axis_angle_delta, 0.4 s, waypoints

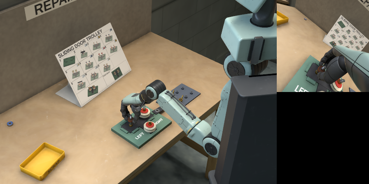R 460 330 73, 2 1 -100, 78 62 2, 23, tips 19 34 149, 31 76 150, 8 77 150, -14 49 74. Base. Camera -1002 543 1390, 78 -13 -62, -16 -99 1

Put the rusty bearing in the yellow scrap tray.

position: 0.0 0.0 4.7; rotation: -0.64 0.74 0.21 0.1; gripper: 0.8; thumb: 0.2 0.8 -0.2; index: -0.1 -0.6 -0.2; middle: 0.0 -0.4 -0.1; ring: 0.0 0.2 -0.5
